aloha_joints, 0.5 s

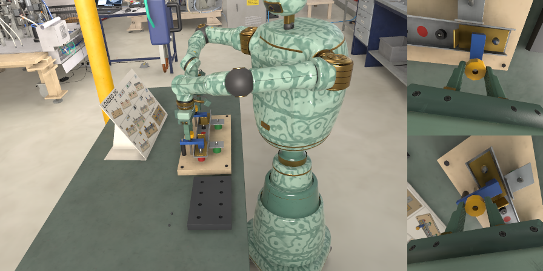R joints 90 79 -100 135 -130 96 163, 319 -323 987, 0 0 -100, -70 71 0, 37. L joints 99 -12 -109 68 -104 86 -164, 440 -114 986, 0 0 -100, 59 81 0, 37. Torso joints 382. Base. Camera 879 1043 1693, -34 -79 -50, -89 44 -8
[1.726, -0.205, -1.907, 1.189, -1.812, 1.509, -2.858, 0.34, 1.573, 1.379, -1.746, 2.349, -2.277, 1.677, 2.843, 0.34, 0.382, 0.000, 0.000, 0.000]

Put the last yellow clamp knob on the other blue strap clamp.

[1.724, -0.205, -1.908, 1.192, -1.814, 1.507, -2.853, 0.43, 1.569, 1.378, -1.745, 2.346, -2.278, 1.675, 2.855, 0.43, 0.382, 0.000, 0.000, 0.000]
